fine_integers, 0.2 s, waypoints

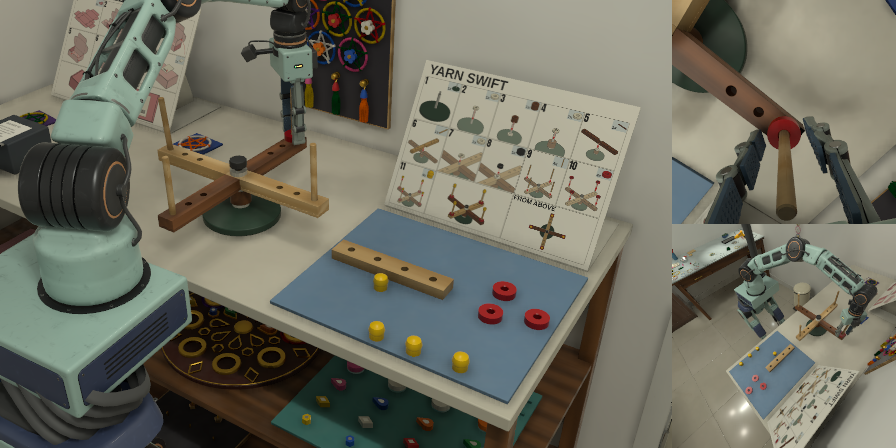R 687 105 902, 1 0 -100, 63 78 0, 52. Base. Camera -554 -721 1610, 73 43 -54, 50 -86 0
68688,10462,90218,10403,29554,-18,5198,0,0,0

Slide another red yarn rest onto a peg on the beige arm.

68688,10462,92218,10449,29528,-113,5195,-48,31,0
